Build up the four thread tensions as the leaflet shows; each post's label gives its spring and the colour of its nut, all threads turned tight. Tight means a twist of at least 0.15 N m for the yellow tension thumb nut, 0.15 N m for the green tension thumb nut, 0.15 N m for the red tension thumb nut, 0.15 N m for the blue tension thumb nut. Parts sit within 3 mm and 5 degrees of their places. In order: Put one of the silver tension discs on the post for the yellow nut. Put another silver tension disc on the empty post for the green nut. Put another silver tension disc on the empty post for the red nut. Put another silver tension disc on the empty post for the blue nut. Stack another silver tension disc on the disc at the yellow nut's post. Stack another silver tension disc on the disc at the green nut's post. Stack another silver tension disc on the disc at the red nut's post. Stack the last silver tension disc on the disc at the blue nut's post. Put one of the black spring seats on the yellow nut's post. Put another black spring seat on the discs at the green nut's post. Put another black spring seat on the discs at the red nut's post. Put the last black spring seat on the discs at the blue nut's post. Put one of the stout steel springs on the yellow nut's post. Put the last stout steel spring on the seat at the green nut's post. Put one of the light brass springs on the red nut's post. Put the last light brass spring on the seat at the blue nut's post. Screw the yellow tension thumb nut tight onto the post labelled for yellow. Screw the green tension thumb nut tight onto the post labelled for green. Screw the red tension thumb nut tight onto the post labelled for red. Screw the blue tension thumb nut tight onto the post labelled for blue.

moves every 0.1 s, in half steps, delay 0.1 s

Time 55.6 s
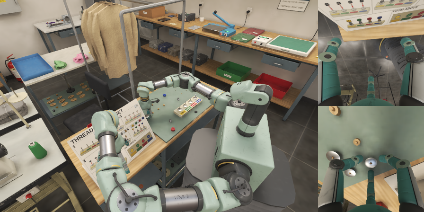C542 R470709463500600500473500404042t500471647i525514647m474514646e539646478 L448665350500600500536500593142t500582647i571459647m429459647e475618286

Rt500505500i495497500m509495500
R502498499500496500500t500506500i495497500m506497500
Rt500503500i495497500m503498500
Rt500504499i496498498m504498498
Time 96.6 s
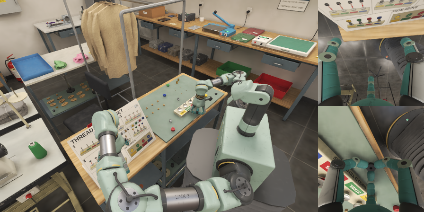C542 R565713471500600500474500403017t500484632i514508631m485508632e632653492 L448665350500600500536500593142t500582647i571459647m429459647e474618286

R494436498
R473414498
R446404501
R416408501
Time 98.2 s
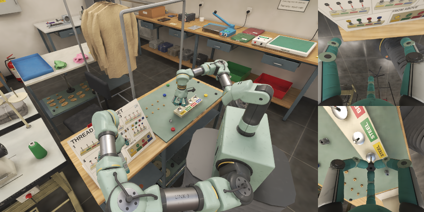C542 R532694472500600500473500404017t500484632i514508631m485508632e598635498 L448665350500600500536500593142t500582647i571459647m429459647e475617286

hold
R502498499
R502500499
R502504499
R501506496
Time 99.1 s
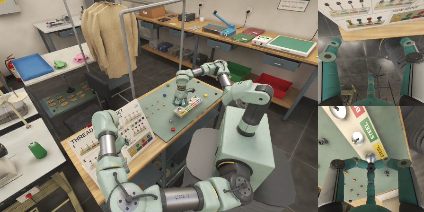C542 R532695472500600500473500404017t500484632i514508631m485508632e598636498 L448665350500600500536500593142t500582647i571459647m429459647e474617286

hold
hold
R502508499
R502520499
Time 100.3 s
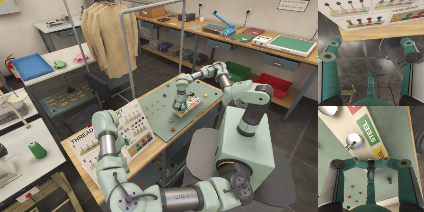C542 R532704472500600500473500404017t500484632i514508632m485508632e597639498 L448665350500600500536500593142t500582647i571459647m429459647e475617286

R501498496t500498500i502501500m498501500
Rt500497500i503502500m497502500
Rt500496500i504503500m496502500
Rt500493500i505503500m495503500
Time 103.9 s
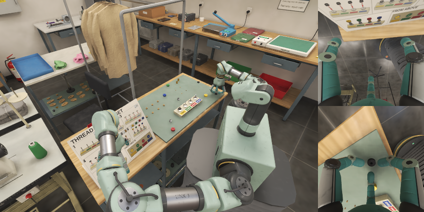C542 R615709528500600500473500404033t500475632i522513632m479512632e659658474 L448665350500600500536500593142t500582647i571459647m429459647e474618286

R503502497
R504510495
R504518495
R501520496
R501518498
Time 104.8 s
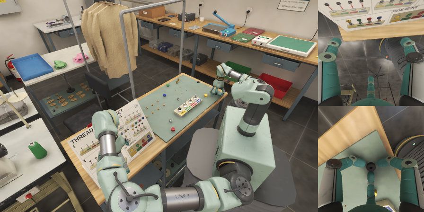C542 R615714528500600500473500404026t500479632i518510632m481510632e660660474 L448665350500600500536500593142t500582647i571459647m429459647e474618286

Ri497498500m504498500
Rt500503500m504498500
Rt500503500
Rt500499500i499499499m501499499
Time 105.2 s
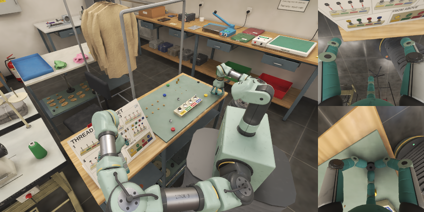C542 R615714528500600500474500403019t500482632i515509633m485509632e659660474 L448665350500600500536500593142t500582647i571459647m429459647e474618286

Rt500501498i496498497m504498497
Rt500502498i495497496m505497496
Rt500504498i495497497m505497497
R503492497t500503499m504498498
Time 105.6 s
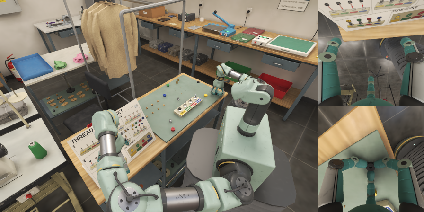C542 R615714528500600500474500404017t500482631i514508631m486508631e659660474 L448665350500600500536500593142t500582647i571459647m429459647e474618286

R501486496
R501470496i496498498e496492505
R497446495e496484507
R478430483
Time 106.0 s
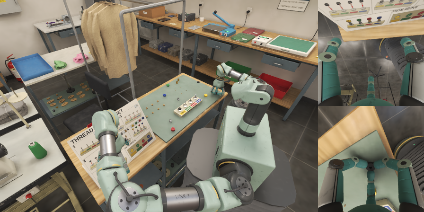C542 R615712528500600500474500404017t500482632i514508631m486508631e660659474 L448665350500600500536500593142t500582647i571459647m429459647e474618286

R446426463
R414436446
R394446434
R386456427e453494538
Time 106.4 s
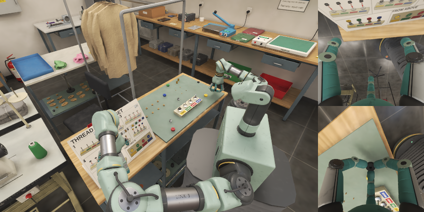C542 R606701522500600500474500404017t500482632i514508631m486508631e657655477 L448665350500600500536500593142t500582647i571459647m429459647e474618286

R385460425e446496542
R385460425e434494547
R386460425
R385464425
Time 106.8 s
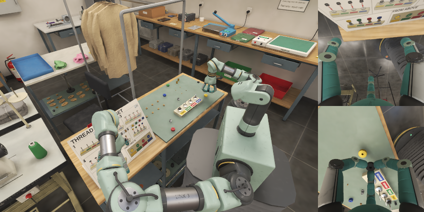C542 R587695511500600500474500404017t500482632i514508631m486508631e647654484 L448665350500600500536500593142t500582647i571459647m429459647e474617286

R383472424
R381480423499502502500
R381484423
R383486424
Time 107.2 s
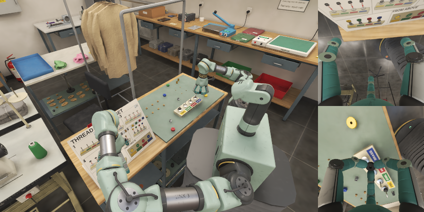C542 R568691499500600500473500404017t500482632i514508631m486508631e633649492 L448665350500600500536500593142t500582647i571459647m429459647e474617286

R386488425
R397496430
R413506441
R438516457
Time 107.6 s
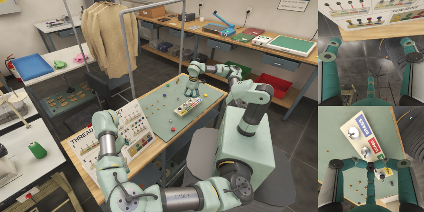C542 R550690487500600500473500404017t500482632i514508631m486508631e616643497 L448665350500600500536500593142t500582647i571459647m429459647e474617286

R464522473
R486522485
R495514494
R499506498
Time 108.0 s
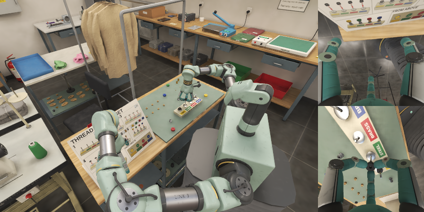C542 R543693483500600500473500404017t500482632i514508631m486508631e612643498 L448665350500600500536500593142t500582647i571459647m429459647e474617286

hold
hold
Rt500503498i497497499m503498499
hold
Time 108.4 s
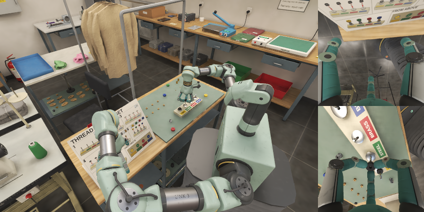C542 R543694483500600500473500404017t500482632i514508631m486508631e612643498 L448665350500600500536500593142t500582647i571459647m429459647e474617286

hold
R502498499
R502502499
R502506499
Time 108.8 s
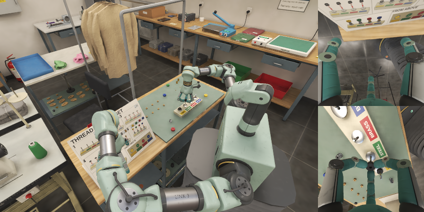C542 R543694483500600500473500404017t500482631i514508632m486508632e612643498 L448665350500600500536500593142t500582647i571459647m429459647e474617286

R503506497
R503506497
hold
R501502498i496497497
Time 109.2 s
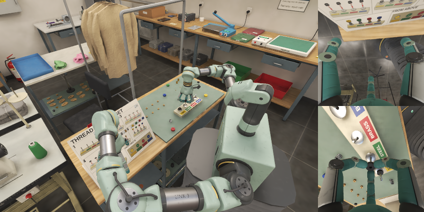C542 R543696483500600500473500404017t500482631i514508632m486508632e612643498 L448665350500600500536500593142t500582647i571459647m429459647e474617286

hold
R501498498
hold
hold
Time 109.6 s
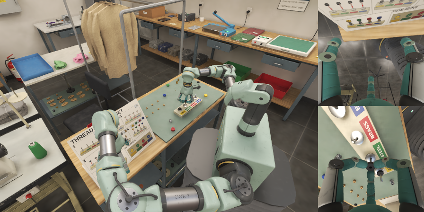C542 R543696483500600500473500404017t500482631i514507632m486508632e612643498 L448665350500600500536500593142t500582647i571459647m429459647e474617286

R501506498
R501518498
R502530499
R503536497
R501532496
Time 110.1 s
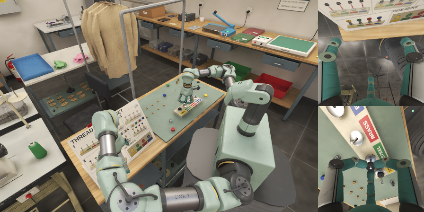C542 R543699483500600500473500404017t500482631i514507632m486508632e612644498 L448665350500600500536500593142t500582647i571459647m429459647e474617286

R501526496
R501516498
Rt500502499i497498498
Rt500501500i499499500m501499500
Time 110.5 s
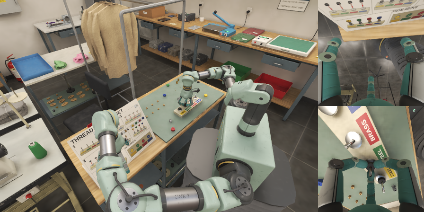C542 R543704483500600500473500404017t500482631i514507632m486508632e612645498 L448665350500600500536500593142t500582647i571459647m429459647e474617286

R502498499500498500500t500499500i501500500m499500500
Rt500498500i502501500m498501500
Rt500497500i503502500m497502500
Rt500496500i504502500m496502500
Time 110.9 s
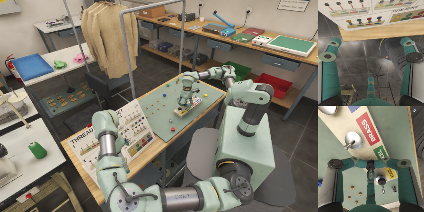C542 R543704483500600500474500404020t500481632i515508632m484508632e612645498 L448665350500600500536500593142t500582647i571459647m429459647e474617286

Rt500495500i506504500m494504500
hold
Rt500498500m497502500
Rt500499501
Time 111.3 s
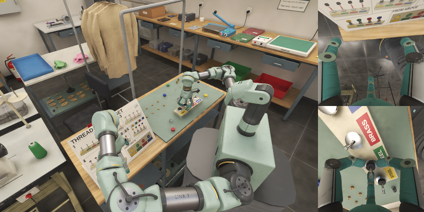C542 R543704483500600500474500404032t500476632i521512632m479512632e612645498 L448665350500600500536500593142t500582647i571459647m429459647e474617286

R501484496
R501468496
R501438498
R501412498
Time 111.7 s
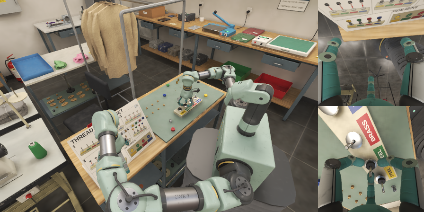C542 R543702483500600500474500403034t500475633i522512632m479512632e612644498 L448665350500600500536500593142t500582647i571459647m429459647e474617286

R501394498
R501388496
R501404496
R501426496
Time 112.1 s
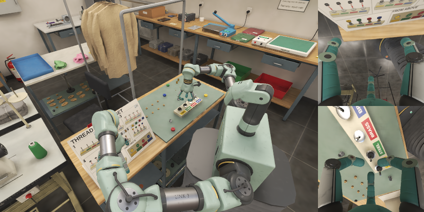C542 R543686483499600500474500403034t500475633i522512632m479512632e611640498 L448665350500600500536500593142t500582647i571459647m429459647e474617286

R501454498
R501476498
hold
hold
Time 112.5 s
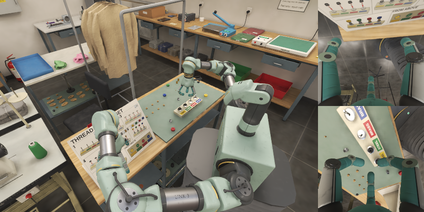C542 R543679483500600500474500403034t500475633i522512632m479512632e609639498 L448665350500600500536500593142t500582647i571459647m429459647e474617286

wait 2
B501498502
L503498497500502500500 B503496505
L505498497500504500500 B505493508
L505498497500506500500 B506491510
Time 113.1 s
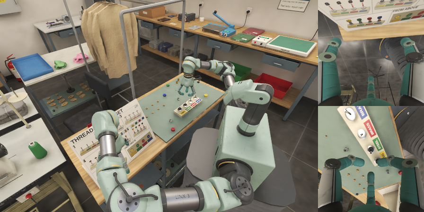C542 R542678484500600500475500403034t500475633i522512632m479512632e607639500 L448665350500600500536500593142t500582647i571459647m429459647e475617286

L507498498500506500500 B507489512
L509498496500506500500 B508488513
L510498495500506500500 B508487514
L508498494500506500500 B508487514
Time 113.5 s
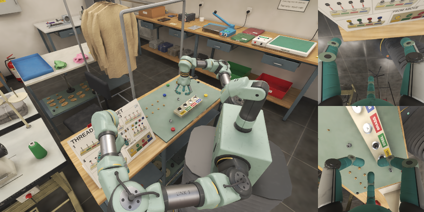C542 R536679488500600500478500402034t500475633i522512632m479512632e601639506 L448665350500600500536500593142t500582647i571459647m429459647e476617287

L508496494500506500500 B508488514
L507496496500506500500 B507489512
L507498496500506500500 B506491510
B504493508
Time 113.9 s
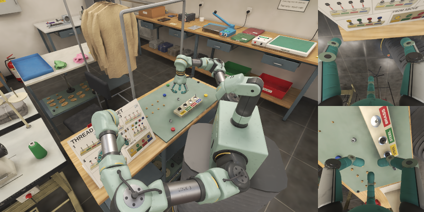C542 R530679491500600500482500402034t500475633i522512632m479512632e594639512 L448665350500600500535500594142t500582647i571459647m429459647e478617288

L506498495502504501500 B503496505
hold
hold
L501498496500500500500
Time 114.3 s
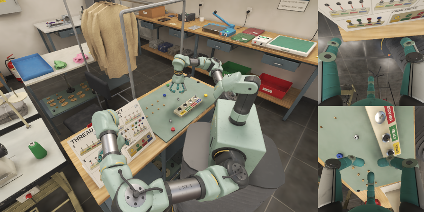C542 R528679492500600500483500401034t500475633i522512632m479512632e592639513 L448665350500600500536500593142t500582647i571459647m429459647e479617287

hold
L502498499
hold
hold
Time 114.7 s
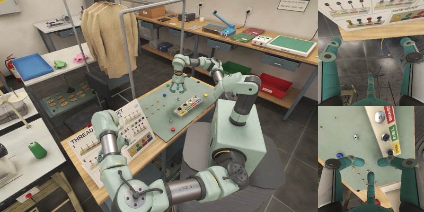C542 R528679492500600500483500401034t500475633i522512632m479512632e592639513 L448665350500600500536500593142t500582647i571459647m429459647e478617287

hold
R511500512
R525506530500502500500
R545514559500504500500
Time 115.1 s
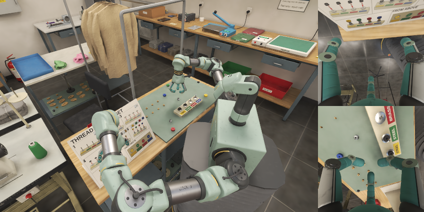C542 R529679494500600500483500401034t500475633i522512632m479512632e594639513 L448665350500600500536500593142t500582647i571459647m429459647e478617287

R562522581
R573528599502504501500
R579530607
R582532612502504499500
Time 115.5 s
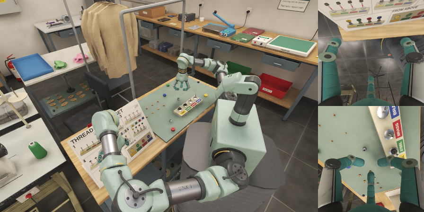C542 R539683509499600500481499402034t500475633i522512632m479512632e607645512 L448665350500600500536500593142t500582647i571459647m429459647e478617287

R583530614
R585532615501504498500
R585530615
R585532615502504501500e540516485
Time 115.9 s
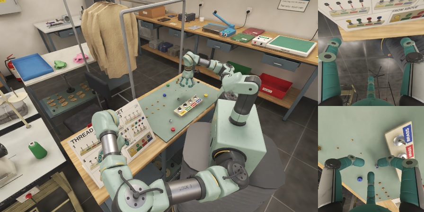C542 R552689528500600499479499402034t500475633i522512632m479512632e618649509 L448665350500600500536500593142t500582647i571459647m429459647e478617287

R584530612502504501500e531516488
R584530612e519512493
R584530612502504499500e509506496
R584532612e498500501
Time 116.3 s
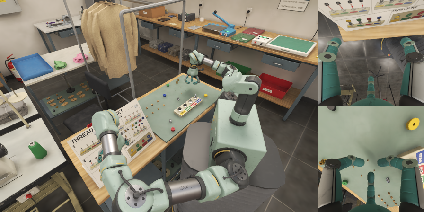C542 R566695547500600499477499403034t500475633i522512632m479512632e622651507 L448665350500600500536500593142t500582647i571459647m429459647e478617287

R584532612502504499500e488496505
R583530610e474494509
R578532604502504501500
R565534590
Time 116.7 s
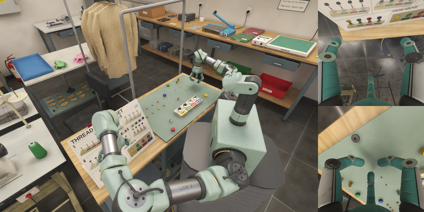C542 R579701565500600499475499403034t500475633i522512632m479512632e620650508 L448665350500600500536500593142t500582647i571459647m429459647e478617287

R550538571502504501500
R531538543502504499500
R517532522
R507522506
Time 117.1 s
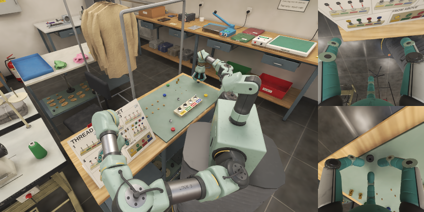C542 R586707574500600499473499404034t500475633i522512632m479512632e614649510 L448665350500600500536500593142t500582647i571459647m429459647e478617287

hold
hold
R501498496
hold
hold
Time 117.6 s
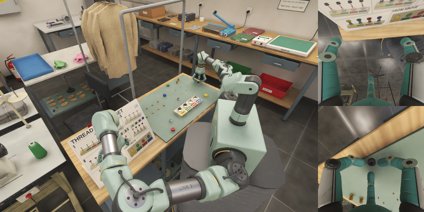C542 R586709575500600500473500404034t500475633i522512632m479512632e614649510 L448665350500600500536500593142t500582647i571459647m429459647e478617287

R501502496
R502510494
R502518494
R501520496
R501516496
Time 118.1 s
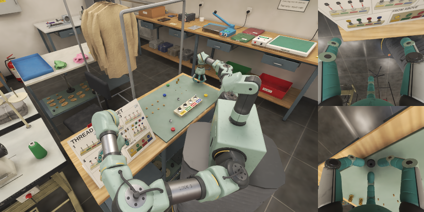C542 R586711574500600500473500404034t500475633i522512632m479512632e615650510 L448665350500600500536500593142t500582647i571459647m429459647e478617287

R501510498t500505500i497498500m503498500
Rt500506500i496498500m504498500
R501500498500498500500m504498500
Rt500504500i496498500m504498500
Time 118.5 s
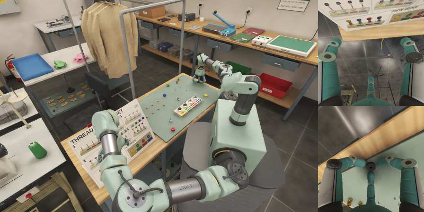C542 R586714574500600500473500404027t500480633i519511632m481511632e614650510 L448665350500600500536500593142t500582647i571459647m429459647e478617287

Rt500503500i496498500m504498500
R501496496500498500500t500503500i496498500m504498500
Rt500499500i499499500m501499500
Rt500501498i497498498m503498498
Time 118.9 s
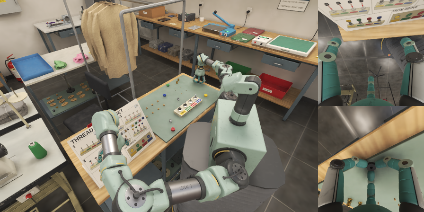C542 R586714574500600500474500403019t500483633i515509633m485509633e614650510 L448665350500600500536500593142t500582647i571459647m429459647e478617287

Rt500503497i495497496m505497496
hold
Rt500503499i495498498m505498498
R503494497
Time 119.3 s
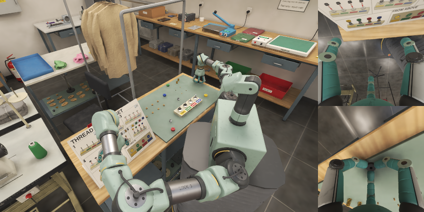C542 R586714574500600500474500403017t500483631i514508631m486508631e614650510 L448665350500600500536500593142t500582647i571459647m429459647e478617287

R503488497
R501470496
R498444493
R490430470
